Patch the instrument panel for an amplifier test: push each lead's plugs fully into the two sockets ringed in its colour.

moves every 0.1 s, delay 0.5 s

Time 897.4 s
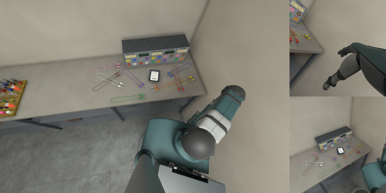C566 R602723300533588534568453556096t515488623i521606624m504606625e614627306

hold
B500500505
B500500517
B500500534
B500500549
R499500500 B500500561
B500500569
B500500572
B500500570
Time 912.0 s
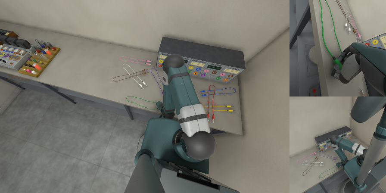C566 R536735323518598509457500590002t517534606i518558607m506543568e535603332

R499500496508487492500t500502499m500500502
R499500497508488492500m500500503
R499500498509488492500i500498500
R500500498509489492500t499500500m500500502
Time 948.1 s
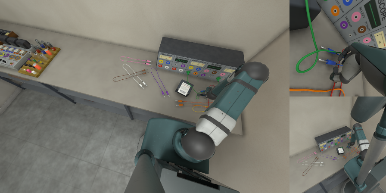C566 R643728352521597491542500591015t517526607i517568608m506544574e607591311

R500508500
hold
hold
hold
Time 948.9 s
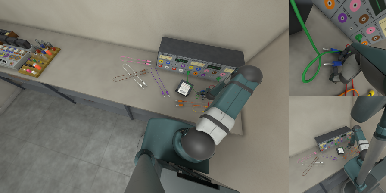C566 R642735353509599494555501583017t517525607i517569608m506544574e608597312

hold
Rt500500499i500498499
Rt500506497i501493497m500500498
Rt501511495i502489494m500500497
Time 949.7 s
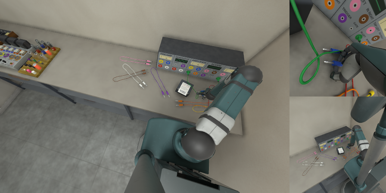C566 R642734353509599494555500583008t518530606i518561607m506544574e608597312

R494500486506515508500t500505498i500492497m500500497
R494500486507516508500t500504499i500494498m500500497
R495500488508516507500t500503499i500495498m500500497
R496500490508516507500t500502499i501496498m500500497
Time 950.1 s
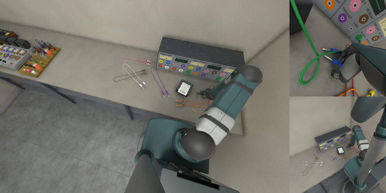C566 R642734353509599494555500583002t518534605i519559607m507544570e608597312

R496500492509516507500t500501500i500496499
R497500493510516507500i500497499m500500501
R498501494510516507500t500500499m500500503
R499501496510515506500m500500504
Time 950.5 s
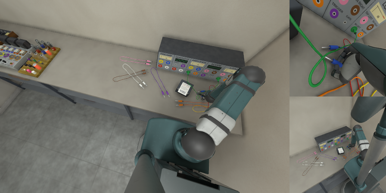C566 R639735349498600502571500570003t518534606i518559608m507544566e609596310

R499500498508512504500t500500499i500498499m500500504
R499500499505506502500m500500503
Rm500500503
hold
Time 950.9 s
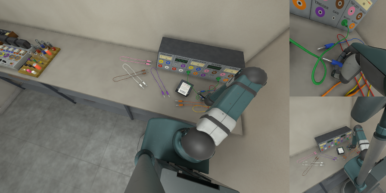C566 R637734346490598517586500551004t518533607i518559608m507544565e610596309

hold
Rt501504498i501495497
R500501500t501510495i502489494m500500499
Rt502516492i503484491m500500497
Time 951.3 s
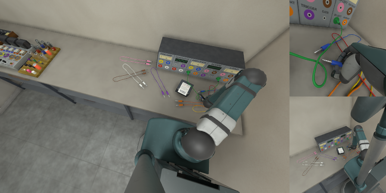C566 R637734346488595529592500539005t517532606i518559608m507544569e611598309

Rt502517491i503484491
Rm500500497
Rm500500497
R500499499m500500497
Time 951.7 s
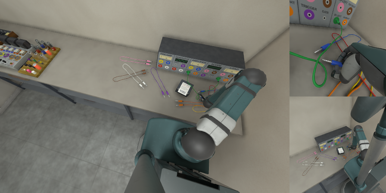C566 R637734346488595529592500539004t517533606i518559608m507544571e611598309

R501497495500501500500m500500497
R501494489500502500500
R500491483500503500500
R499488480500503500500m500501499
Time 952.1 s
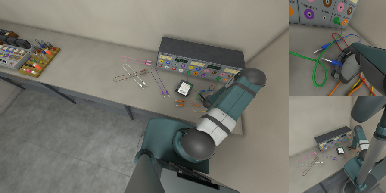C566 R637735346488595529592500539002t517534606i520557607m507544567e611598309

R495485475500503500500
R490483470499503500500
R484481464499504500500
R476482461
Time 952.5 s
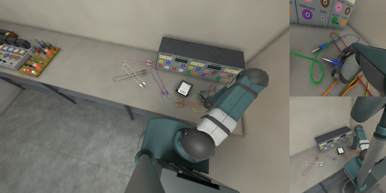C566 R637733342489595529593500538002t517534606i520557607m507544564e611597308

R467485464
R460488471500499500500
R453492482499495500500
R448496493499490500500
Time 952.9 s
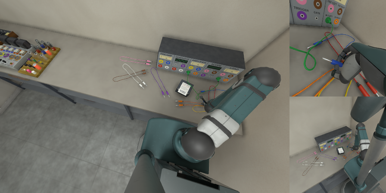C566 R634726331490595529594500533002t517534606i520557607m507545563e613590304

R446499502499487500500
R446501508500485500500
R445502510500483500500
R445501510500482500500
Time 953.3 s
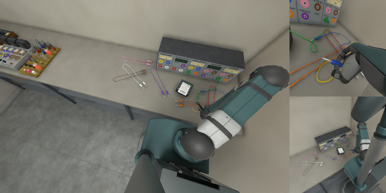C566 R619720317491595529594500533002t517534606i520557607m507545563e613585301

R446501510500482501500t503517490
R447501511500481501500
R449502512500481500500
R451502512500481500500
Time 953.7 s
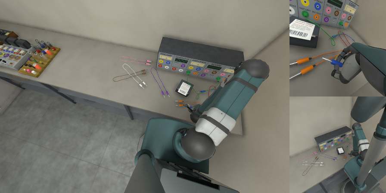C566 R594720318485596525584499554002t517534606i520557607m507545563e601590315

R451502513500481500500
R451501514500481500500
R450502514500481500500
R449502515500481500500
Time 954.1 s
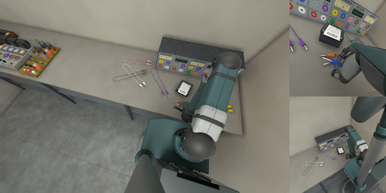C566 R575720322480596520569500572002t518534606i520557607m507545563e587592324

R447502516500481500500
R446502516500482500500
R446502516500483500500
R447502515500484500500
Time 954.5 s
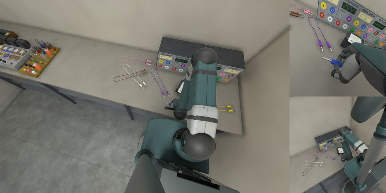C566 R555721327475596514547499588002t518534606i520557607m507545563e566593331

R446502515500485500500
R446502516500486500500
R446503516500487500500
R449505514500488500500
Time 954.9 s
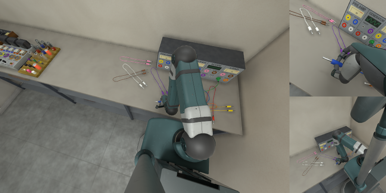C566 R533722333473596506521500598002t518534606i520557607m507545563e543590331

R455509512500490500500
R465513509500493500500
R480516505500496500500
R492517502
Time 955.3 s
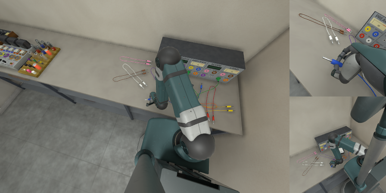C566 R511723340473596500499500600002t518534606i520557607m507545563e526587326

R498515500
R500511499
R500506500
hold
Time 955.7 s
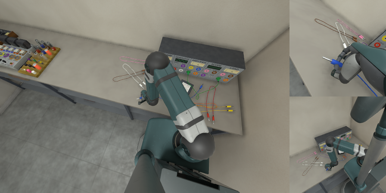C566 R494728345474596496486500599002t518534606i520557607m507545563e515589322

hold
hold
Rt501509495i500492496
R500500500t500500499i500499500
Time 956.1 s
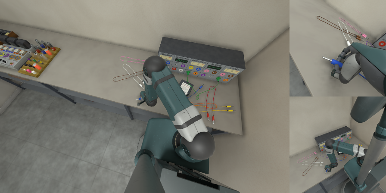C566 R493734345473596496486500599002t518534606i520557607m507545563e513596323

Rt500498500i500502500
R500498500t500495501i501503500
R500492500t499491500i500509499m500499503
R500486500t499491500i499510499m500499506
R501481499t499497500i499506500
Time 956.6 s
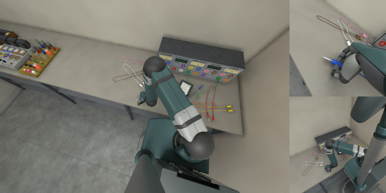C566 R493734345473596496486500599003t519534606i519558608m507545563e513596323

R500480500i498501500m500500506
R500487499m500500505
R500495499m500500504
Rm500500503
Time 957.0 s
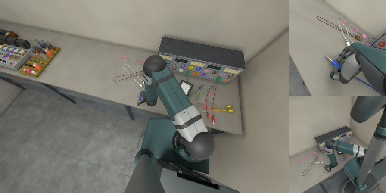C566 R493732345473596496486500599012t518527606i519564608m507544565e513595323

hold
R503498499i500501500
R519490495501502499500
R537482489502503497500
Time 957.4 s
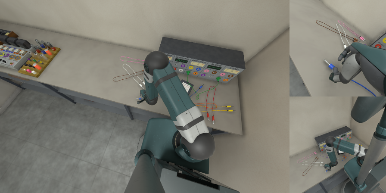C566 R494725345473596496486500599015t518526607i517567607m507544573e514588321

R548484485504503495500
R552491484505501493500
R553497484505501491500
R553499484505501491500
R553500483505502490500
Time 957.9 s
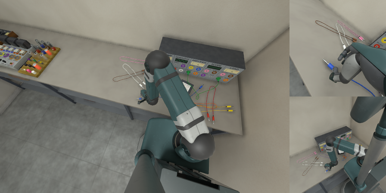C566 R497724344474597497487499599015t518526607i517568607m507544574e516586321

R554500483504503490500
R554501484503505490500
R554501485503506489500
R554501484503506489500
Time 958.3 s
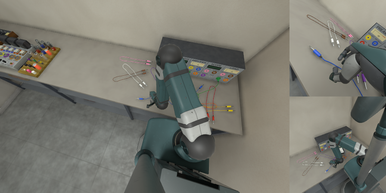C566 R518719337483598504489494599015t518526607i517568607m507544574e528583325

R554500484502507489500
R554501486501508489500
R554501488500508488500
R555502489499508488500
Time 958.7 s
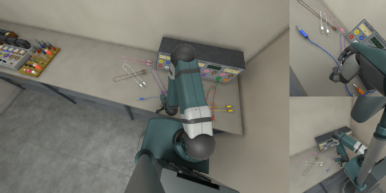C566 R540719331497599511493489599015t518526607i517568607m507544574e544588330

R555502491498508488500
R555502492498508488500
R556502493497507488500
R555503493496506489500
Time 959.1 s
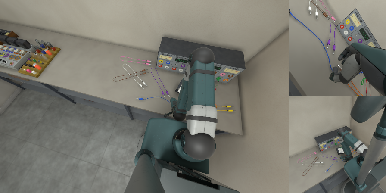C566 R563719325514598513501487599015t518526607i517568607m507544574e566593331

R556503494495505489500
R555502493495504489500
R555502494495503489500
R555504498494502489500
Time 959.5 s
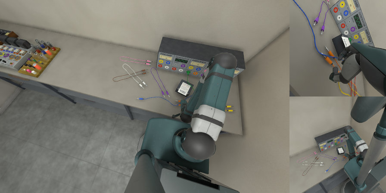C566 R586720321532594509510488599015t518526607i517568607m507544574e587594324

R553507505494500490500
R546511518494497492500
R538514531496495494500
R527515539498494497500
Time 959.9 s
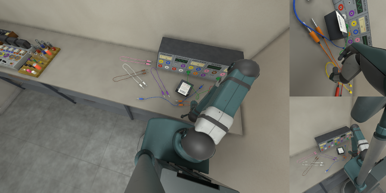C566 R609721318547588500515492598015t518526607i517568607m507544574e603592314

R517515542499495499500
R510513537500496500500
R506509529501497500500
R503505517
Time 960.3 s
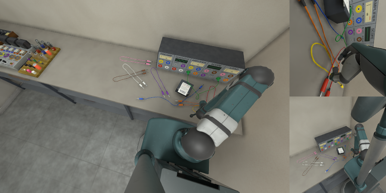C566 R633725323560580493513499599015t518526607i517568607m507544574e611594307

R500501507500499500500
hold
hold
hold
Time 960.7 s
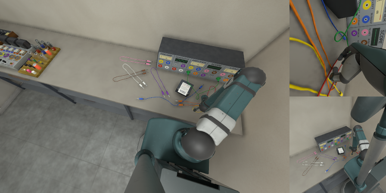C566 R641730337561579495507500600015t518526607i517568607m507544574e609598310

R500500500
R501501506500499500500
R504502517500498500500
R505502525500497499500
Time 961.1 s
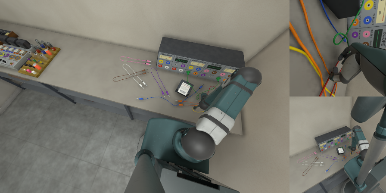C566 R641731341562579497505500600015t518526607i517568607m507544574e608599311

R506501528500497499500
R506500528500497500500
R506500528500497500500
R506499528500497499500
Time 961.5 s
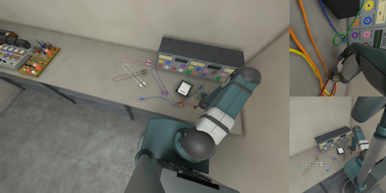C566 R642731343562579497504500600015t518526607i517568607m507544574e608599312

R506498529501497499500
R505498529500497500500
R504498528500497500500
R499498526500497499500
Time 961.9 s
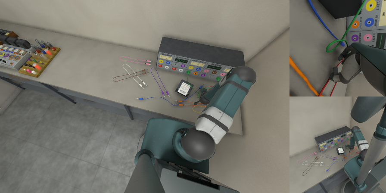C566 R645732356562578500499500600015t518526607i517568607m507544574e605602315

R490499523501496499500
R484500517500495499500
R482501511500496500500
R486501506500497500500
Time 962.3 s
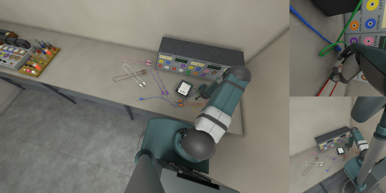C566 R647731366563578502496500600015t518526607i517568607m507544574e604603316

R493501502
R497500501
hold
Ri500501501
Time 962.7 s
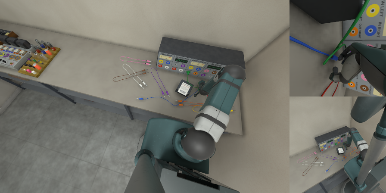C566 R643731375563577507490500599015t518526607i517568607m507544574e600605319

R500500500
hold
R500504500
R500507501
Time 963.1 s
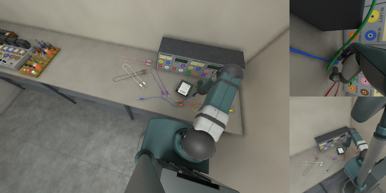C566 R640731376563577508488500599015t518526607i517568607m507544574e598605320

R500506501
hold
hold
Rt500505500i500494500
R500500500i501494500
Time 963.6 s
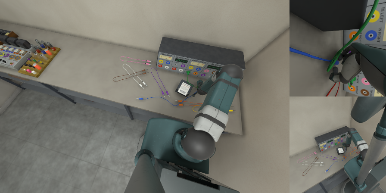C566 R641732376563577508488500599016t517526607i517569608m507544574e598605320

Ri501494500
Ri501494500
Rt500497499i500499499
Rt500503498i501494497m500500498
Rt501508496i502491495m500500497
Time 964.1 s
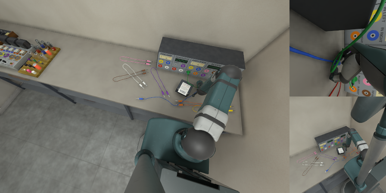C566 R641733376563577508488500599014t518527607i517568608m507544574e598607320

Rt501508498i502492497m500500497
Rt501506498i501494498m500500497
R500500499t500506498i500493497m500500497
Rm500500497
